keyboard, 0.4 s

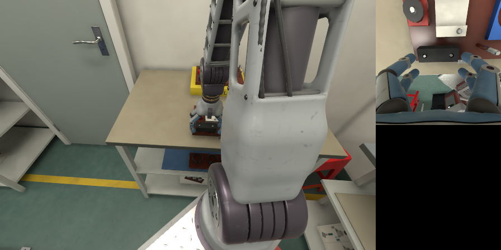R 76 490 434, 0 100 1, 100 0 -7, 90, tips 18 -53 146, 18 53 146, -18 52 146, -18 -52 146. Base. Camera 543, 0 74 67, 100 0 0

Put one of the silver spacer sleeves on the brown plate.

> r13 x22 thumb 0 12 0 index 0 -13 0 middle 0 -13 0 ring 0 14 0
